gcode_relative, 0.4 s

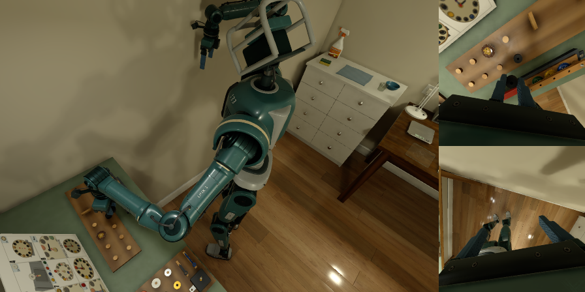R 328 -267 1274, 8 -2 -100, 0 -100 2, 110. L 460 426 951, 1 0 -100, 28 -96 0, 23. Base. Camera 31 741 1810, 11 -67 -73, -95 -28 11

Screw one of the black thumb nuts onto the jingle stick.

T2 G91 G1 X-16.2 Y-46.7 Z3.2 A-0.2 B-0.1 C15.5 S17.3
